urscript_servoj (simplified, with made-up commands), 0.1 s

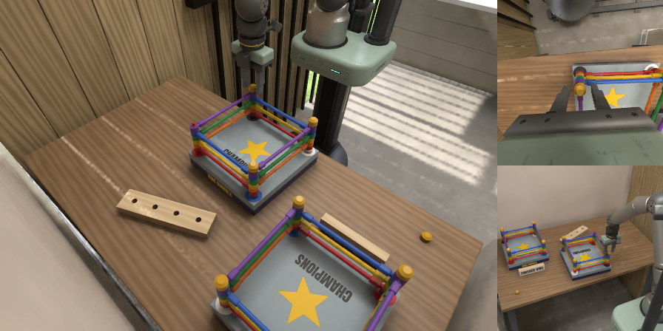R joints 2 22 7 118 -4 41 8, 477 31 163, 0 0 -100, 1 100 0, 42. Torso joints 505. Base. Camera 1035 531 654, -49 -46 -74, -67 74 -2
servoj([0.0390, 0.3786, 0.1284, 2.0551, -0.0691, 0.7124, 0.1395])
rq_move(158)
set_torso([0.505])
set_base([0.000, 0.000, 0.0000])

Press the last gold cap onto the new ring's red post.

servoj([0.0426, 0.3461, 0.1318, 2.0426, -0.0616, 0.7566, 0.1334])
